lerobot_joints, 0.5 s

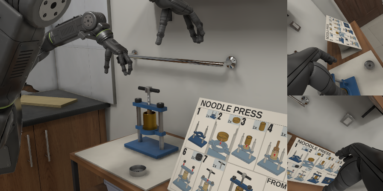R joints 157 29 -129 86 119 -71 42, 523 -158 461, 0 0 -100, 100 0 0, 81, tips 13 -10 103, 18 89 104, 3 90 105, -11 90 102, -24 88 86. L joints 135 67 -107 109 118 -70 -6, 453 228 339, 0 0 -100, -65 76 0, 78, tips 12 7 104, 20 -82 107, 5 -85 105, -8 -34 56, -18 -33 50. Torso joints 640. Base. Camera 191 -936 515, 28 93 -22, 95 -30 -4
{"right_j1.pos": 157.2, "right_j2.pos": 29.3, "right_j3.pos": -129.4, "right_j4.pos": 86.0, "right_j5.pos": 119.2, "right_j6.pos": -71.0, "right_j7.pos": 42.5, "right_grip.pos": 100, "right_thumb_x.pos": 12.5, "right_thumb_y.pos": -10.4, "right_thumb_z.pos": 103.3, "right_index_x.pos": 17.8, "right_index_y.pos": 89.0, "right_index_z.pos": 104.3, "right_middle_x.pos": 3.3, "right_middle_y.pos": 89.6, "right_middle_z.pos": 105.3, "right_ring_x.pos": -10.5, "right_ring_y.pos": 89.9, "right_ring_z.pos": 102.2, "right_little_x.pos": -23.7, "right_little_y.pos": 87.8, "right_little_z.pos": 85.8, "left_j1.pos": 134.8, "left_j2.pos": 66.6, "left_j3.pos": -106.8, "left_j4.pos": 109.4, "left_j5.pos": 118.4, "left_j6.pos": -70.3, "left_j7.pos": -5.9, "left_grip.pos": 97, "left_thumb_x.pos": 12.4, "left_thumb_y.pos": 7.2, "left_thumb_z.pos": 104.1, "left_index_x.pos": 19.6, "left_index_y.pos": -81.8, "left_index_z.pos": 106.5, "left_middle_x.pos": 5.1, "left_middle_y.pos": -85.2, "left_middle_z.pos": 105.0, "left_ring_x.pos": -8.4, "left_ring_y.pos": -34.2, "left_ring_z.pos": 55.7, "left_little_x.pos": -18.0, "left_little_y.pos": -33.0, "left_little_z.pos": 50.4, "t1.pos": 639.6, "forward.pos": 0.0, "left.pos": 0.0, "turn_left.pos": 0.0}

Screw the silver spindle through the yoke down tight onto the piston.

{"done": true}
